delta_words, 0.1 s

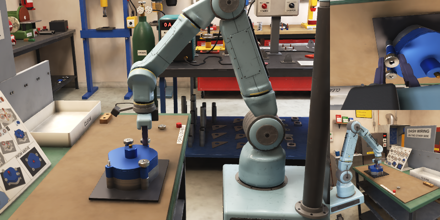R -76 459 1185, -1 100 0, 4 0 -100, 27. Base. Camera 563, -1 30 95, 100 3 0

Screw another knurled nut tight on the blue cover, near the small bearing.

R right 2 near 1 cw 5 close 27 B500500500
